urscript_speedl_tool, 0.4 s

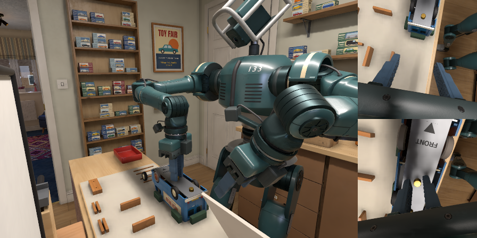R -12 292 562, 0 100 0, 53 0 84, 20. L 107 224 379, -32 82 47, 84 1 54, 60. Base. Camera 390, 0 21 98, 100 2 0

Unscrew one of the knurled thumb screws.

speedl(in_tool([0.000, 0.000, 0.000, 0.00, 0.00, -1.02]), a=5) # right
rq_move(255) # right
speedl(in_tool([0.000, 0.000, 0.000, 0.00, 0.00, 0.00]), a=5) # left
rq_move(115) # left
set_base([0.000, 0.000, 0.000])
